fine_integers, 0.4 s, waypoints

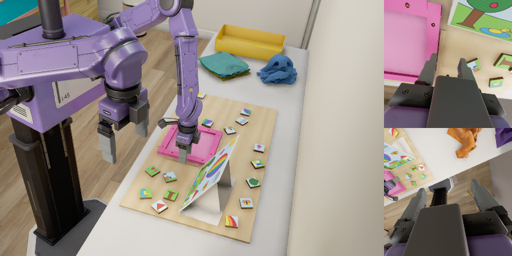R 530 -246 1254, 0 0 -100, 0 -100 0, 94. L 443 166 864, 0 0 -100, 25 -97 0, 46. Base. Camera 936 -708 1781, -37 69 -62, 85 52 7
53017,-24611,125385,-31413,10,-16,9400,44289,16605,86425,31120,3984,-61,4630,0,0,0

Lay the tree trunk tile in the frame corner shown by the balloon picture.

53008,-24665,125391,-31410,13,-17,9400,47828,4137,85552,31203,3543,65,4630,-1,0,1
